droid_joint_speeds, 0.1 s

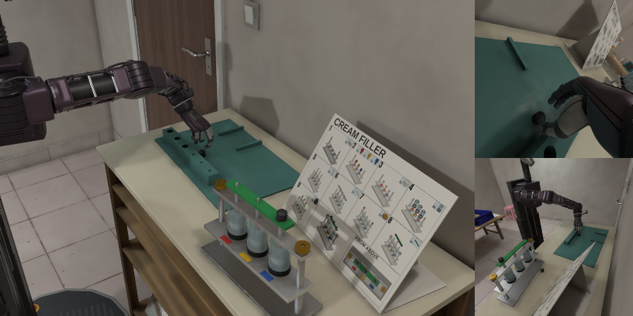R joints 90 -12 -126 56 79 -81 127, 570 47 57, 0 0 -100, 58 -81 0, 32, tips 12 17 104, 20 61 106, 5 62 105, -9 34 56, -18 33 50. Torso joints 706. Base. Camera 204 -1329 862, 28 81 -52, 94 -34 -1

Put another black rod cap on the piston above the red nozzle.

[-0.31, -0.11, -0.07, -0.33, -0.13, 0.12, -0.05, 0.66, 0.009, 0.039, 0.000, 0.000, -0.029, 0.000, 0.010, -0.040, 0.000, 0.000, 0.000, 0.000, 0.000, 0.000, 0.000, 0.001, 0.000, 0.000, 0.00]
